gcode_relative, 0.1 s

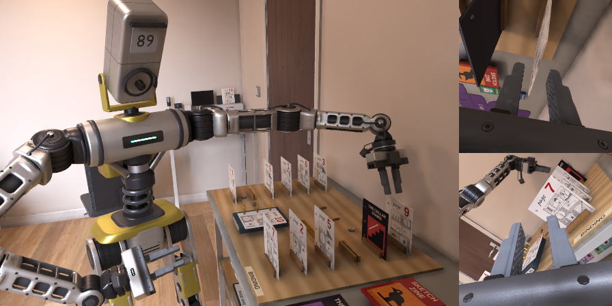R 321 -29 141, 23 96 17, 74 -6 -67, 26. L 493 626 186, 39 -18 -90, 42 91 0, 26. Base. Camera 1001 -321 604, -79 54 -27, 58 82 -5

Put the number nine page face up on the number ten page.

T2 G91 G1 X-3.5 Y2.4 Z-6.9 A0.2 B-0.2 C0.1 S26.2
